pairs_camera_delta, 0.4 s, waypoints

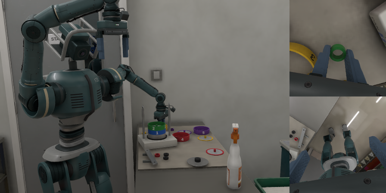R -113 -153 1013, 3 98 18, -65 16 -75, 110. L 113 213 1841, 4 98 18, -57 17 -81, 27. Base. Camera 601, -3 -98 -18

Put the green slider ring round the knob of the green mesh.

R: position x=+0 y=+0 z=+0 | L: position x=-26 y=-91 z=-118 rotation rx=+0.0 ry=+0.0 rz=+0.1 grip=-3 | base forward=+0 left=+0 turn_left=+0.0
